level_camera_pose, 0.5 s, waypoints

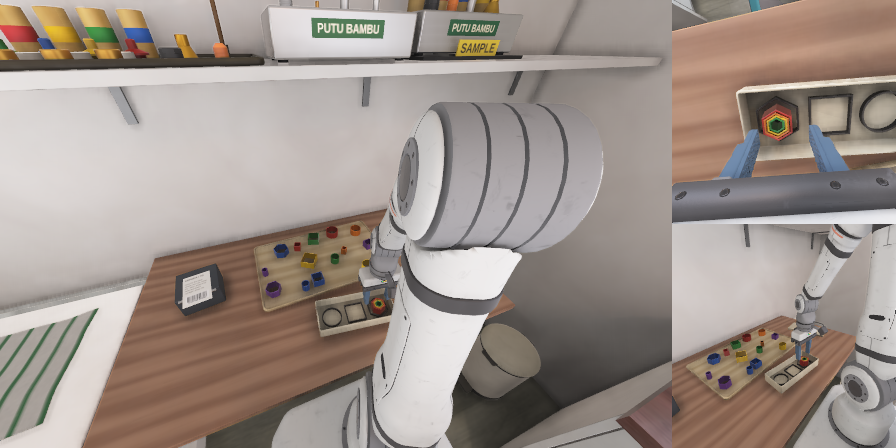R 120 581 387, 0 100 0, -97 0 -23, 55. Base. Camera 645, 0 62 79, 100 0 0
R530645347500600500403500477055 B500500500

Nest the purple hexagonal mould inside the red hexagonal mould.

R480643356500600500420500440055
